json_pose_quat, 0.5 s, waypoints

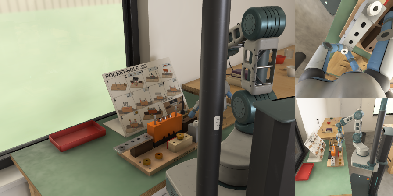R 416 -143 90, 0 0 -100, 99 14 0, 17, tips 0 -16 159, 124 0 138, 0 20 159, -124 0 138. Base. Camera -545 454 609, 89 -27 -37, -31 -95 -4
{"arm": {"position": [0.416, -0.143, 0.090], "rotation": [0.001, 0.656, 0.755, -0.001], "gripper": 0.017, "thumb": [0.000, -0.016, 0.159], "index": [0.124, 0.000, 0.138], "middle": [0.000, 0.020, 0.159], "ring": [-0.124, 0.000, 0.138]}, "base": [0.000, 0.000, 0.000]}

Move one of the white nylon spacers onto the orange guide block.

{"arm": {"position": [0.416, -0.143, 0.097], "gripper": 0.001, "thumb": [0.000, -0.006, 0.152], "index": [0.112, 0.000, 0.147], "middle": [0.000, 0.003, 0.150], "ring": [-0.113, 0.000, 0.147]}}
